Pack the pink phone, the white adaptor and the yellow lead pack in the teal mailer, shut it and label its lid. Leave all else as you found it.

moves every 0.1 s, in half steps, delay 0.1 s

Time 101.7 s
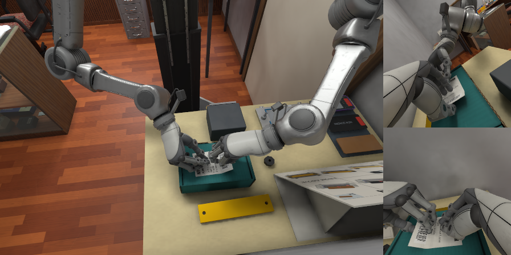C557 R506632310574566488484499401000t518545633i526555636m506552634r489545565e397602386 L521631312477597497597524511028t515474634i526430635m507429635r489456570e601558380

L515500502504500472500t499504500
L520498502502500479500t500499500
L520500502502500487500t501494500
L524498503501500497500t501493500r500500501
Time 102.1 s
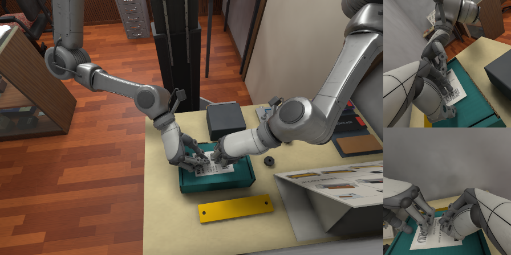C557 R506632310574566488484499401000t518545633i526555636m506552634r489545565e397602386 L525632312494600499599506511030t514476634i526430635m507429635r489457571e600548374

L526496504499500504500
L518496505
hold
hold
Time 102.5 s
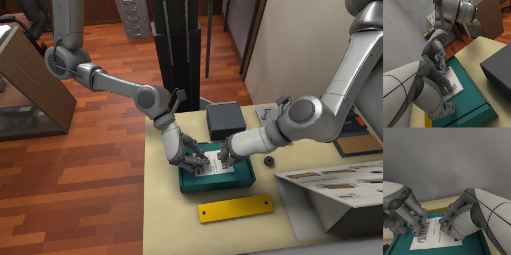C557 R506632310574566488484499401000t518545633i526555636m506552634r489545565e397602386 L529632313493600499599507511024t515470634i526430635m507429635r489457572e603547375

hold
hold
R497506503 L515496502499500517500
R497500503 L530494503498502532500
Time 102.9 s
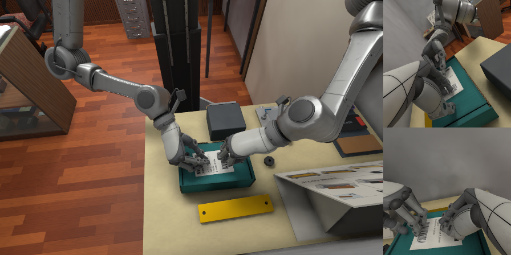C557 R506632310574566488484499401000t518545633i526555636m506552634r489545565e397602386 L529631312492600499599508511024t515470634i526430635m507429635r489457572e602547375

R497494503 L544494505496500541500
R497490503 L542494506494500542500
R490490503 L542494508494500542500
R487492504 L540494506494500542500
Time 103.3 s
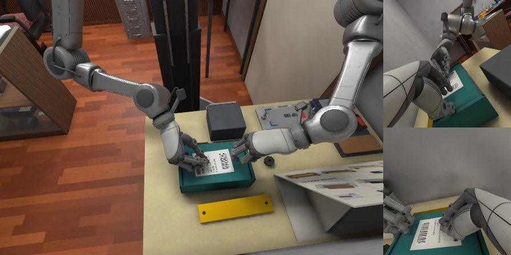C557 R506631310573567488484500401000t518545633i526555636m506553635r489545565e396601386 L536630313465594497593535510024t515470634i526430635m507429635r489457572e607559386

R486500502 L540496506494500542500
R490506501 L535500506496500541500
R496508501500502500500 L525514505496500535500
R499508503 L511528503497500524500
